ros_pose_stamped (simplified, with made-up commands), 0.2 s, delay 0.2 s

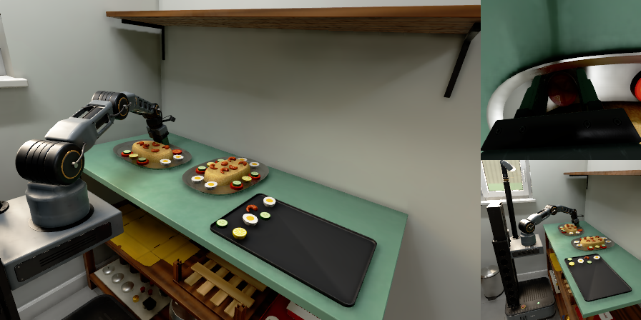R 673 304 24, 34 1 -94, 4 -100 0, 44. Base. Camera -201 -759 495, 78 50 -38, 57 -82 8
pose: {position: {x: 0.6730, y: 0.3043, z: 0.0237}, orientation: {x: -0.985, y: -0.022, z: -0.172, w: 0.002}}
gripper: {position: 0.0442}
base: {forward: 0.0000, left: 0.0000, turn_left: 0.000}

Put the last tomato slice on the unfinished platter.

pose: {position: {x: 0.6729, y: 0.3048, z: 0.0234}, orientation: {x: -0.985, y: -0.022, z: -0.172, w: 0.002}}
gripper: {position: 0.0632}
base: {forward: 0.0001, left: 0.0000, turn_left: 0.000}
